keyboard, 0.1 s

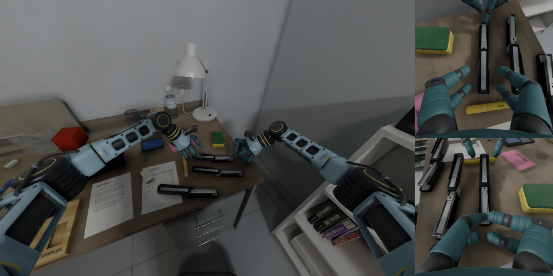R 124 506 436, -79 62 -5, -6 0 100, 0, tips 1 -1 133, 19 13 105, -19 13 106, -19 -12 106. L -45 475 427, 58 81 4, 6 0 -100, 46, tips 19 31 131, 19 -31 131, -19 -31 131, -19 31 131. Base. Head 0 42. Camera 543, 0 67 74, 100 0 0

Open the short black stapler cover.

R> d12 r8 w1 q1 l1 thumb 1 0 0 L> a16 r3 s7 i1 e4 j3 z4
